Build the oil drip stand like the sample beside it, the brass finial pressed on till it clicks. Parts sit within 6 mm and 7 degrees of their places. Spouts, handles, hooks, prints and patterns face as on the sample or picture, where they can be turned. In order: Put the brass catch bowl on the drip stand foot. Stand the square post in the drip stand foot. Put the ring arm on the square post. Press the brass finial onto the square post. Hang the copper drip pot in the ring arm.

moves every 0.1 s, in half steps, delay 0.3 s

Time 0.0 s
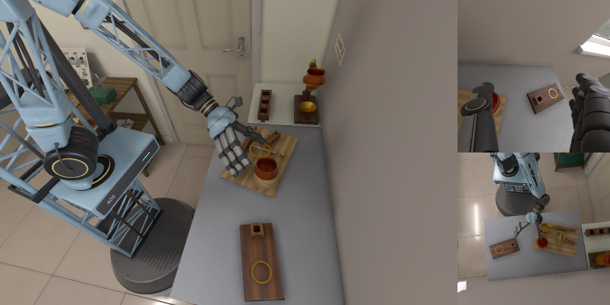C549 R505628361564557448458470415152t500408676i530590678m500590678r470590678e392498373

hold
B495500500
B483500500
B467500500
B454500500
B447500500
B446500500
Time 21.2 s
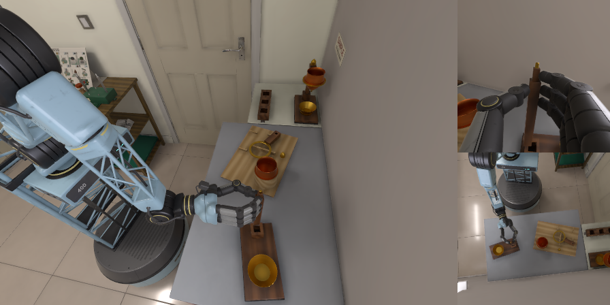C549 R504644325600503505505495400016t500481675i530518678m500521678r470519678e405530334

R500502500499500498500
hold
hold
hold
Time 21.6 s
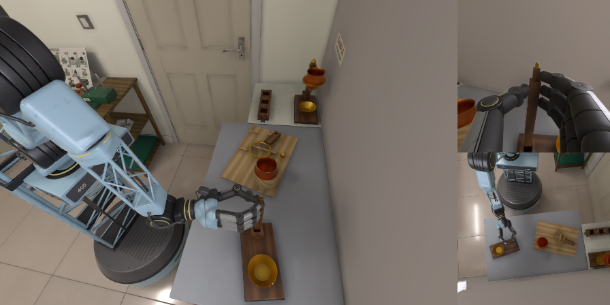C549 R504646322600502504504496400016t500481675i530518678m500521678r470519678e406532331

Rt500521491m500486495
R498504501500502500500
R496508501500504500500
R496512501
R496512499499504498500
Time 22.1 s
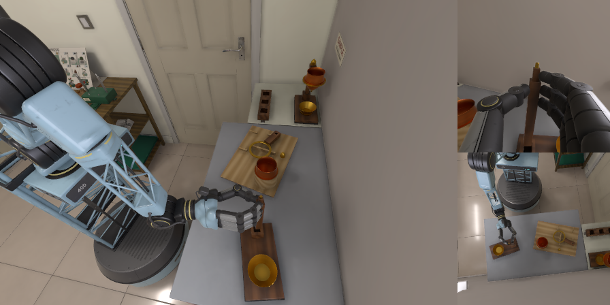C549 R504646322600501504504496400016t500481676i530518678m500521678r470519678e407533331

R498510499
R498508501498504499500
R498508501
R496510501500502500500
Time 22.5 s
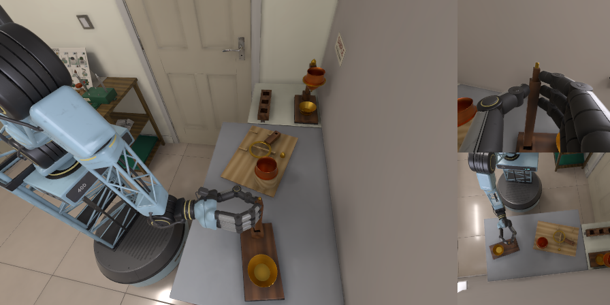C549 R503648322600501501501495400016t500481676i530518678m500521678r470519678e408534331

R498512499
R499510498500502500500
R500510500
R501510502
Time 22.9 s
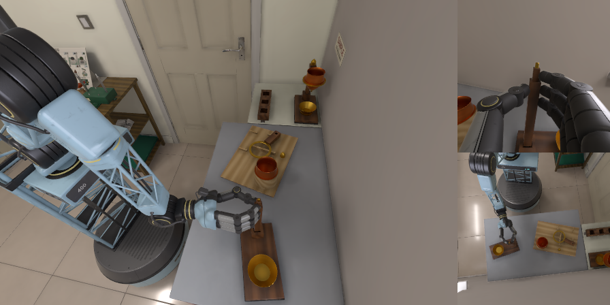C549 R503650323600501499499495400016t500481676i530518678m500521678r470519678e410536330

R500512500
R500514500
R498516501
R500516500
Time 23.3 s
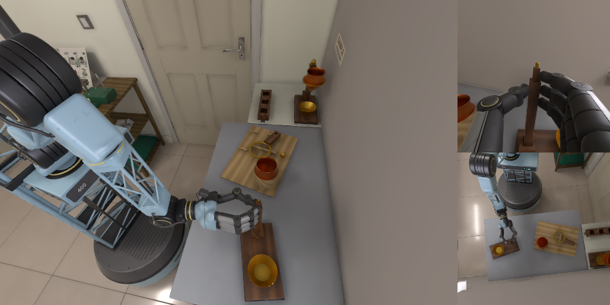C549 R503652323600500499499494400016t500481676i530518678m500521678r470519678e412538330

R500516500
R500516500
R498518501
R498518501
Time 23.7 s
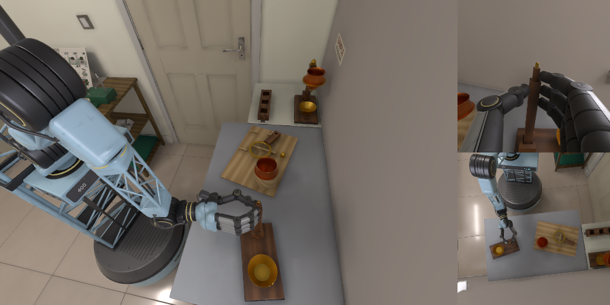C549 R503654323600500499499494400016t500481676i530518678m500521678r470519678e413540329

R500516500
R500516500
R500516500
R500516500
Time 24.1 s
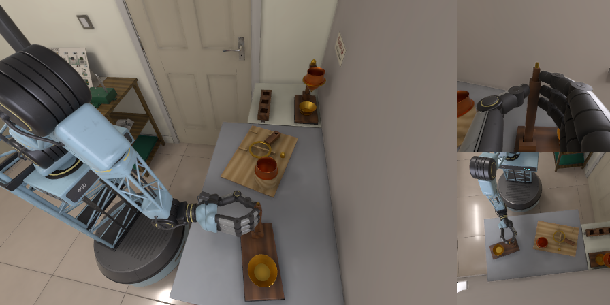C549 R503657323600500499499494400016t500481676i530518678m500521678r470519678e414542328

R500516500
R498516501
R498516501
R500516500
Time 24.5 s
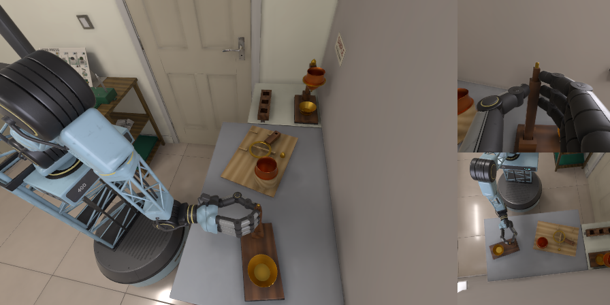C549 R503659323600500499499494400016t500481676i530518678m500521678r470519678e416544327

R500514500
hold
hold
R500508500
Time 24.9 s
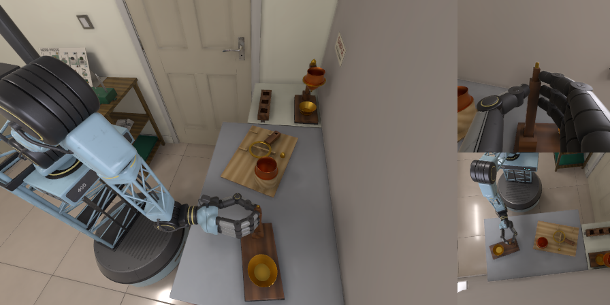C549 R503661323600500499499494400016t500481676i530518678m500521678r470519678e417546326

R500512500
R500514500e507508504
R500518500
Rt500522490m500487496r500488496
hold
R502502499501500502500
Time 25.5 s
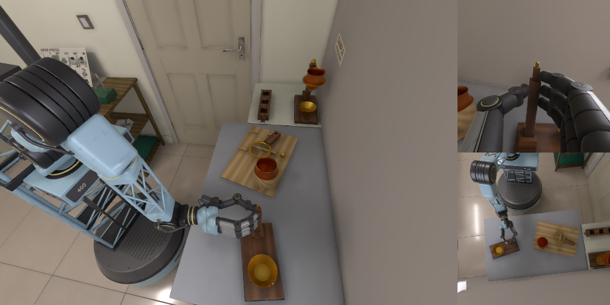C549 R503661323600500499499494400016t500481676i530518678m500521678r470519678e417547327

hold
hold
hold
hold
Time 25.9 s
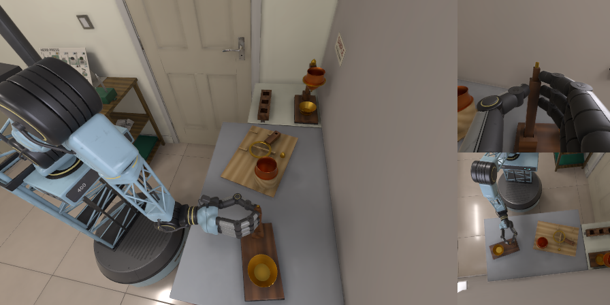C549 R503661323600500499499494400017t500481675i530518678m500521678r470519678e417547327

hold
R498504499
R498508499
R500510500
R500510500501500502500
hold
